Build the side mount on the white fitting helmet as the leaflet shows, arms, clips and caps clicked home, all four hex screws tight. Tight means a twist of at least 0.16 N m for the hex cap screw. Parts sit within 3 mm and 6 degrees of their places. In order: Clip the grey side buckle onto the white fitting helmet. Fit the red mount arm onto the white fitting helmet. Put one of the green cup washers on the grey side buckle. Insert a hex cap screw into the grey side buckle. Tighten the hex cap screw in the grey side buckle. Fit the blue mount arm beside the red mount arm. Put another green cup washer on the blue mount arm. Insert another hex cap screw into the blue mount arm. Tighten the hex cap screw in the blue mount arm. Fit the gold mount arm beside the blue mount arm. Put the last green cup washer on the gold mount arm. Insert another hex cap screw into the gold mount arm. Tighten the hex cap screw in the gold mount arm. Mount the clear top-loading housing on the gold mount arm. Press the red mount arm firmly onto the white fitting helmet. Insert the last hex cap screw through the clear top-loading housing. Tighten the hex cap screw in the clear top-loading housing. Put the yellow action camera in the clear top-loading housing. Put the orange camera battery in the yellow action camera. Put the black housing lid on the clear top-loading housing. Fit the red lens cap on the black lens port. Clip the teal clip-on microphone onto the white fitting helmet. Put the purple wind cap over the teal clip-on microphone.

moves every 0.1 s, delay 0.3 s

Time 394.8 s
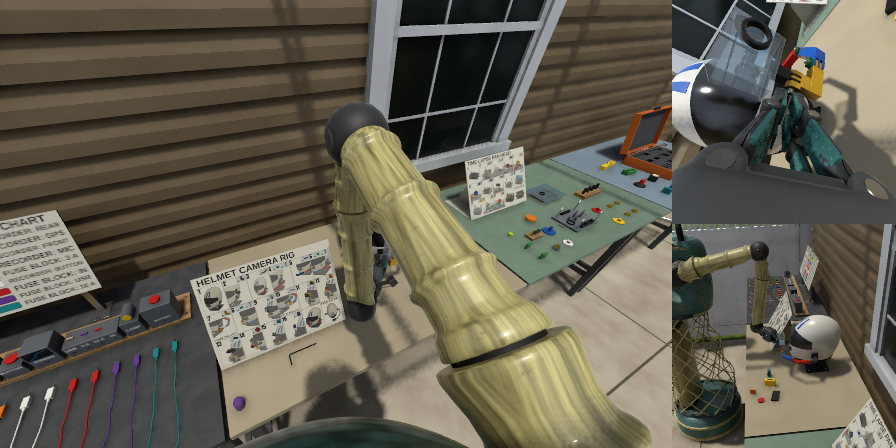C540 R542674410539511592506599485007e510548370 E485540

hold
hold
R498502499483500492510
R497503499465500484507
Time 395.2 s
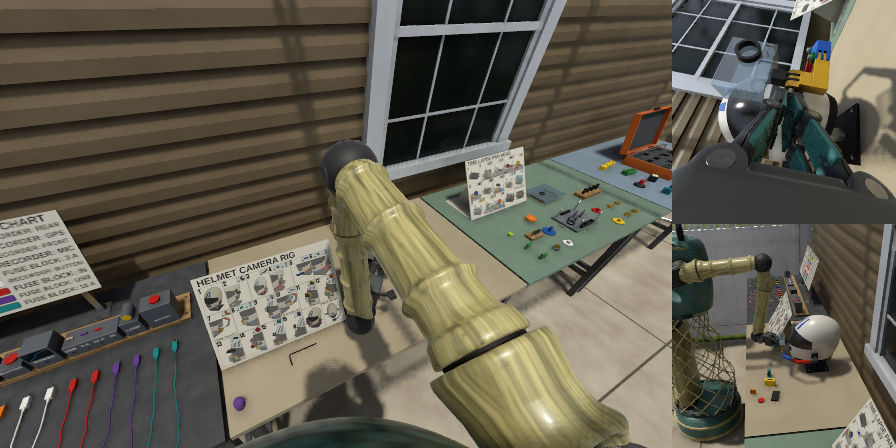C540 R542673410539486591492598518007e508562371 E485540

R498502498458500481500
R500502499456501480500e496435481
R501502499457501481500
R501501499460501482500
